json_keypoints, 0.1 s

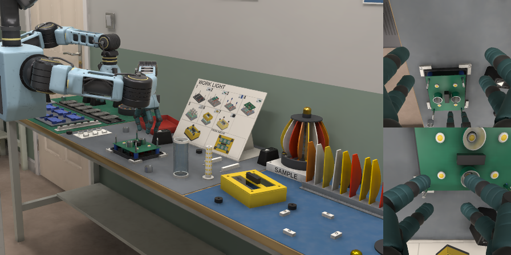R 478 -188 105, 0 0 -100, -2 100 0, 35, tips 19 -25 131, 19 26 132, -19 24 131, -19 -24 131. L 457 44 187, 0 0 -100, 100 -4 0, 80, tips 19 48 131, 19 -48 131, -19 -48 131, -19 48 131. Base. Camera -566 -1697 604, 62 74 -26, 77 -64 2
{"right": {"points": [477.9, -188.4, 224.9, 478.6, -215.8, 104.9, 477.4, -161.0, 104.9], "thumb": [18.7, -25.1, 131.4], "index": [18.6, 25.9, 131.6], "middle": [-18.6, 24.1, 130.8], "ring": [-18.6, -24.4, 130.8]}, "left": {"points": [456.8, 44.4, 307.4, 506.7, 41.8, 187.4, 406.8, 46.1, 187.4], "thumb": [18.5, 48.0, 131.2], "index": [18.6, -48.2, 131.0], "middle": [-18.6, -47.7, 131.2], "ring": [-18.6, 47.6, 131.5]}, "base": [0.0, 0.0, 0.000]}

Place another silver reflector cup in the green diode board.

{"right": {"points": [442.3, -252.7, 242.3, 442.3, -280.2, 122.3, 441.0, -225.7, 122.2], "thumb": [18.7, -25.0, 131.4], "index": [18.6, 25.6, 131.6], "middle": [-18.6, 24.5, 130.9], "ring": [-18.6, -24.2, 131.0]}, "left": {"points": [456.3, 43.6, 307.6, 506.7, 41.1, 187.7, 406.1, 45.5, 187.6], "thumb": [18.5, 48.2, 131.2], "index": [18.6, -48.1, 130.6], "middle": [-18.6, -47.8, 131.3], "ring": [-18.6, 47.7, 131.6]}}
